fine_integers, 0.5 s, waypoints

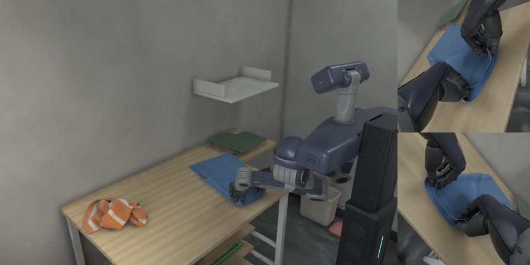R 399 -9 819, 6 3 -100, 90 43 7, 3, tips 16 38 125, 22 57 127, 4 55 125, -12 48 121, -28 50 109. L 406 112 819, 5 -4 -100, -83 55 -6, 1, tips 16 -38 126, 22 -53 126, 4 -55 126, -13 -48 122, -28 -49 109. Base. Camera -519 1068 1735, 73 -56 -39, -62 -78 -3
39935,-896,81945,16564,26290,898,316,1641,3795,12480,2178,5718,12674,386,5504,12546,-1221,4785,12147,-2796,5013,10947,40558,11185,81920,-14712,27469,-924,63,1604,-3822,12594,2189,-5309,12647,438,-5460,12554,-1256,-4794,12195,-2794,-4939,10936,0,0,0

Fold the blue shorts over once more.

40040,-1182,81400,16622,26256,633,0,2063,7997,10102,1865,2996,11351,481,4249,11946,-1225,4707,12123,-2708,4950,10954,40512,11607,81425,-14824,27450,-727,0,2119,-8231,9956,1871,-2739,11351,531,-4051,11944,-1243,-4806,12166,-2779,-4976,10929,5,6,-3
